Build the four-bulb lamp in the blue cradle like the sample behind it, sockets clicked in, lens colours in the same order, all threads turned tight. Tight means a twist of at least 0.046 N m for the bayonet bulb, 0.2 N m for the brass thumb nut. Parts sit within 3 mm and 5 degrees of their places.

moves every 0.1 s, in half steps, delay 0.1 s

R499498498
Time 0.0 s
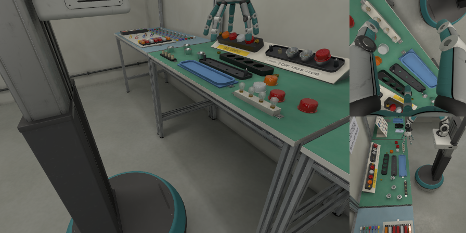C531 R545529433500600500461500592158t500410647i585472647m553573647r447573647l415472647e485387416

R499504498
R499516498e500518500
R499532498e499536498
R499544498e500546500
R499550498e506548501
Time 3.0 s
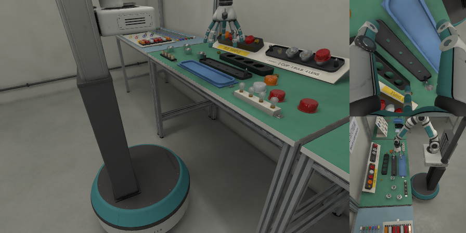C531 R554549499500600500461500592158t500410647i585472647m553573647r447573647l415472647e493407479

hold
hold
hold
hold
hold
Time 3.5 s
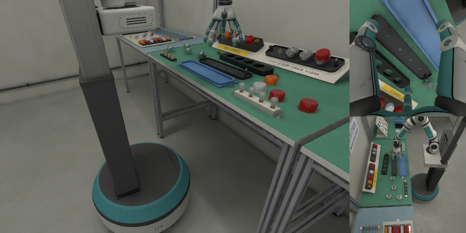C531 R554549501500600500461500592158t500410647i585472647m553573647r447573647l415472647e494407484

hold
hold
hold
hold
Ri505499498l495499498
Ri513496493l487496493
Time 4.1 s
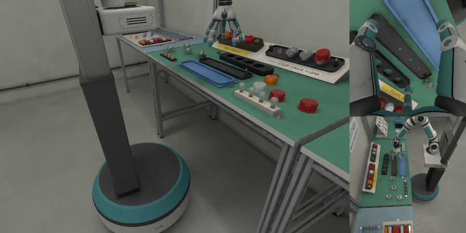C531 R555549502500600500461500592158t500410647i586472647m553573647r447573647l414472647e494407484

Ri519494489l481494489
Ri518494489l482494489
Ri512496491l488496491
Ri510497492l490497492
Ri504498496l496498496
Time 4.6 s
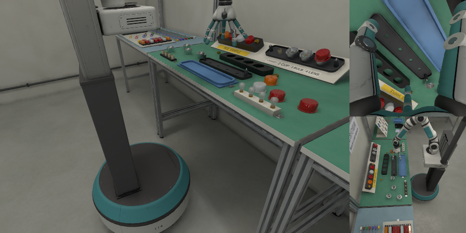C531 R555549502500600500461500592158t500410647i608465634m553573647r447573647l392465634e494407484

hold
R500496500500502500500t500502500i503499497m499499500r501499500l497499497
R503484508500512500500t500505500i502500498m497496500r503496500l498500498
R508474517500522500500t500508500i501500499m495493500r505493500l499500499
R510478520500528500500t500510500m494492500r506492500
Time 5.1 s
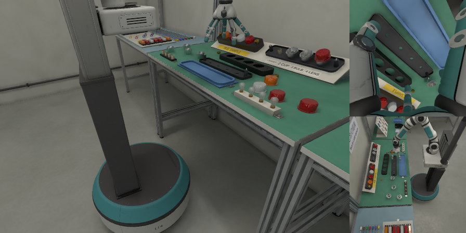C531 R556546504500600500469500595153t500415647i613464629m550568647r450568647l387464629e493406485

R513488523500532500500t500510500m494492500r506492500
R514494525500536500500t500508500m494492500r506492500
R512498526500536500500t500506500m494491500r506491500
R513502523502534499500t500505500m494491500r506491500
R510508520502534499500t500506500m494491500r506491500
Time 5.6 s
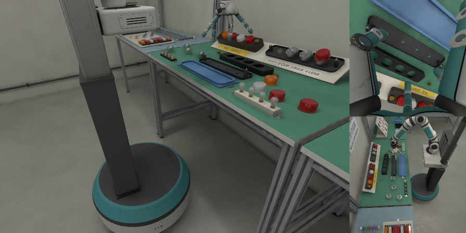C531 R559545510500600499499501600125t500428647i613463629m541556647r459556647l387463629e494407487

R509514518500536500500t500507500m498497500r502497500
R508520517500536500500t500508500m497497500r503497500
R507524512500534500500t500499500m498498500r502498500
R503526508502534499500t500513499i496501503m490486498r510486498l504501503
R502526506502536499500t500499500i501500500m500499500r500499500l499500500
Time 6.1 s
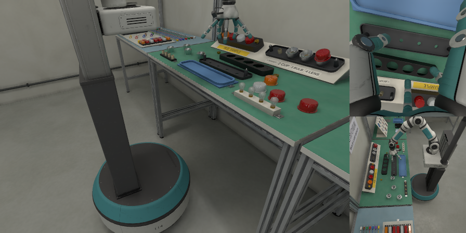C531 R562551515500600500535500594104t500437647i612464630m534547647r466547647l388464630e499412491

R504526505500536500500t500501500m502502500r498502500
R502528503500534500500t500501499m503504500r497504500
R501528502502534499500t500501500m502503500r498503500
R501528502502536499500
R500528500500536500500
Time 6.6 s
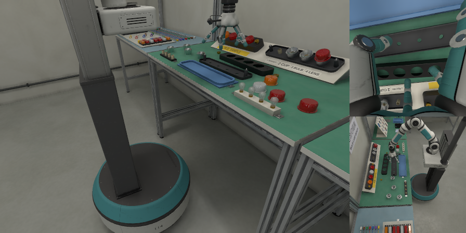C531 R563560517500600500565500576105t500439647i613464629m536549647r464549647l387464629e504417493

R500528500500534500500
R500528500500534500500
R500530500500534500500
R499534498502534499500
R499532498502524499500
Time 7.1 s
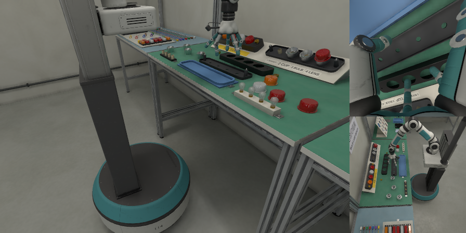C531 R563569518500600500587500550106t500439647i613464629m536549647r464549647l387464629e509422495

R499528498500512500500
R499516498500506500500
hold
hold
hold
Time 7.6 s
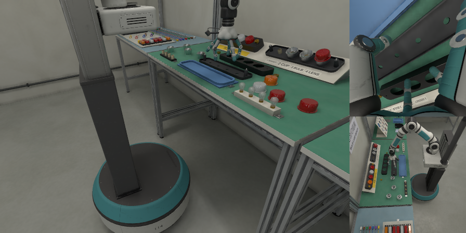C531 R563573518500600500590500544106t500439647i613464629m536549647r464549647l387464629e511425496

hold
hold
hold
R499496496
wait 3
R496520501500498500500
R492542503
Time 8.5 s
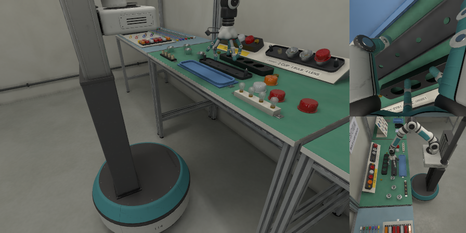C531 R563572517500600500590500545106t500439647i613464629m536549647r464549647l387464629e511425496

R494552502500498500500
R494550499
R496538498
R499522498
R499510498
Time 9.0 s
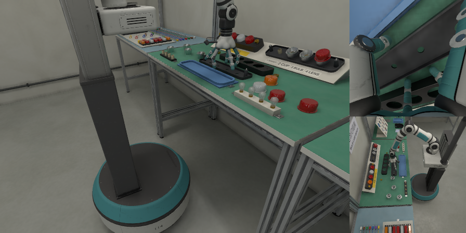C531 R562585518499600500589501546106t500439647i613464629m536549647r464549647l387464629e516433499

hold
hold
Rt500503500m498497500r502497500
Rt500507500m496494500r504495500
Rt500510500m494492500r506492500
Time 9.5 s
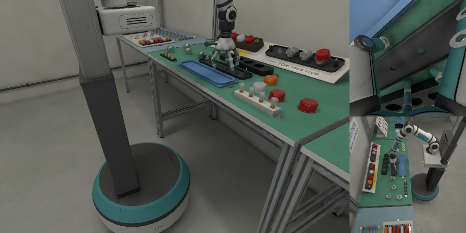C531 R562586518500600500589500546102t500442647i613464629m535548647r465548647l387464629e517434499

Rt500511500m493490500r507491500
Rt500501499m499499500r501499500
Rt500504498i497501502m498497499r502497499l503501502
Rt500510498i494502505m495494499r505494499l506502505
Rt500515497i494502505m493490498r507490498l506502505
R498490497i494502505m493490498l506502505
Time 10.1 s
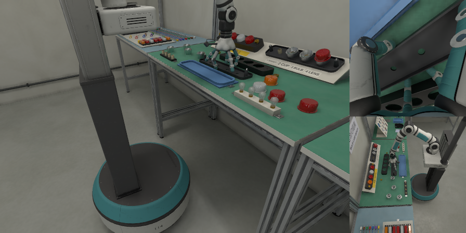C531 R562586518500600500589500546087t500449646i610465631m531542646r469542646l390465631e517434499

R498474497t500516496i494502505m491487497r509487497l506502505
R496448495t500517496i494502504l506502504
R489422493i494502504l506502504
R473412485i493502504l507502504
R456420476i493502504l507502504
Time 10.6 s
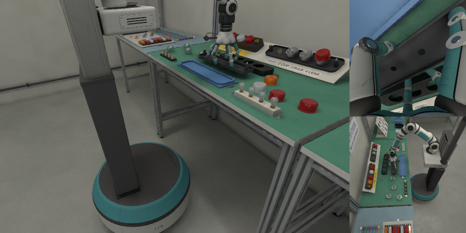C531 R560574517500600500589500546084t500451646i600468639m529541646r471541646l400468639e508422496

R436444466
R419470457i495501503m493487497r507487497l505501503
R413490453
R419504457i496501503l504501503
R440514468i496501502l504501502
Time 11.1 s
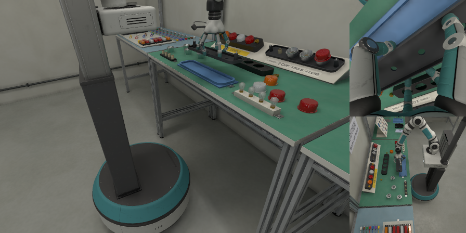C531 R540564507500600500589500546084t500451646i593470643m529541646r471541646l407470643e497410490

R467522483
R487520493
R495510496
hold
hold
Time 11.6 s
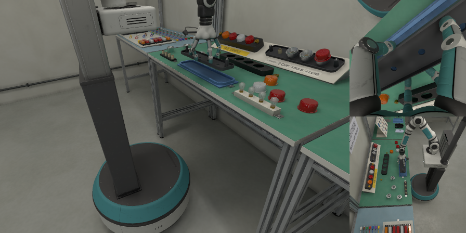C531 R534569504500600500589500546084t500451646i590470644m529541646r471541646l410470644e498411490

R499518498500502500500
R500540497
R500550497500502500500
R499548498m494486497r506487497
R497536500
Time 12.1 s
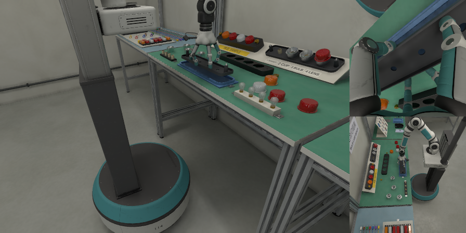C531 R534578504500600500590501544084t500451646i590470644m529541646r471541646l410470644e506419493

R499520498
hold
R498500497
hold
hold
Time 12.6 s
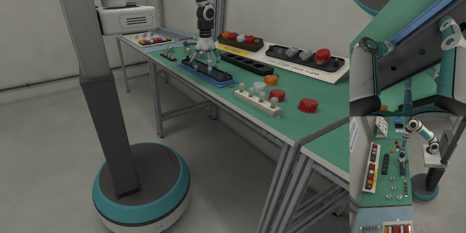C531 R534582504500600500590500545084t500450646i590470644m529541646r471541646l410470644e508421494

Rt500514498i499501501m495489499r504489499l501501501
Rt500503502i498501501m502499503r497499503l502501501
Rt500481504i497502501m510511504r490511504l503501501
Rt500467501i496502502m519525502r481525502l504501502
Rt500465498m522530499r478530499
R502506499500500503500
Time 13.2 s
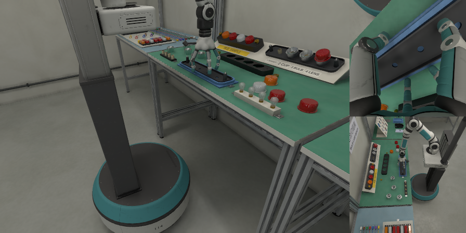C531 R533582504500600500590500545140t500419649i586472646m545561650r455562650l414472646e508421494

Rm508512496r492511496
Rt500497499m503505498r497504498
R496498498t500498499m501502499
R498494497t500508499i497501500m498497500r502498500l503501500
R499488498t500512500i493502500m496494500r504495500l507502500
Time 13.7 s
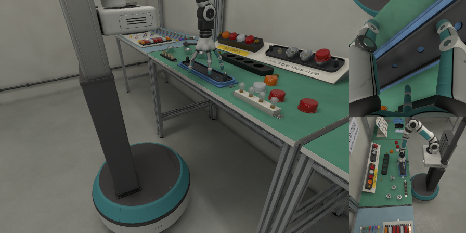C531 R534582504499600500590501545158t500412647i585473647m552572647r448572647l415472647e508421494

R499474498t500511500i491503500m494492500r506492500l509503500
R499458498t500508500i490503500m494492500r506492500l510503500
R493450508500498500500t500506500i490503500m494492500r506492500l510503500
R481456525500496500500t500505500i490503500m494492500r506492500l509503500
R473468544500492500500t500504500i490503500m493491500r507491500l509503500
